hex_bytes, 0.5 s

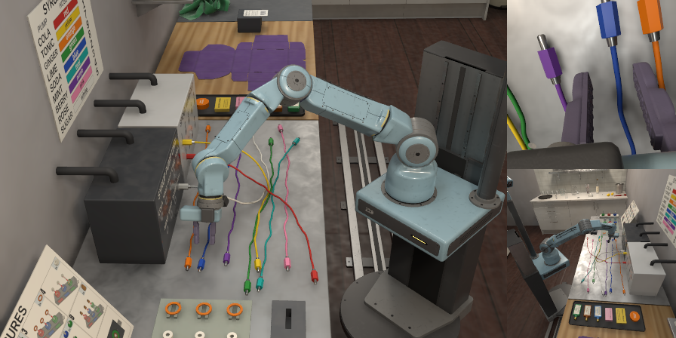R -151 1071 1180, -4 91 -42, -99 0 11, 30. Base. Camera 1128, -2 58 81, 100 3 0

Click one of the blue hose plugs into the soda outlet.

8C085A9977FE7F77DDB04800800800
